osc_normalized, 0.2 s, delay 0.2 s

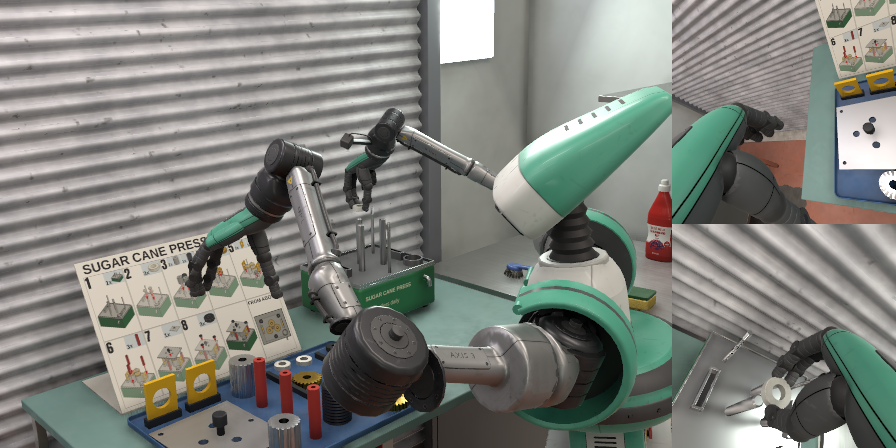R 555 -534 274, 0 0 -100, 78 -62 0, 26, tips 15 25 124, 24 66 126, 6 66 125, -10 43 56, -22 42 51. L 504 207 331, 0 0 -100, -100 0 0, 96, tips 15 12 123, 21 -106 124, 4 -106 125, -13 -107 122, -28 -104 102. Base. Camera -26 1240 739, 33 -91 -26, -94 -33 -4

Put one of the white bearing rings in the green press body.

[0.001, 0.007, -0.079, 0.010, -0.005, 0.000, 0.77, 0.000, 0.000, 0.000, 0.000, 0.000, 0.000, 0.000, 0.000, 0.000, 0.000, 0.000, 0.000, 0.000, 0.000, 0.000, 0.000, 0.000, 0.000, 0.000, 0.000, 0.000, -1.00, 0.000, 0.000, 0.000, 0.000, 0.000, 0.000, 0.000, 0.000, 0.000, 0.000, 0.000, 0.000, 0.000, 0.000, 0.000, 0.000, 0.000, 0.000]
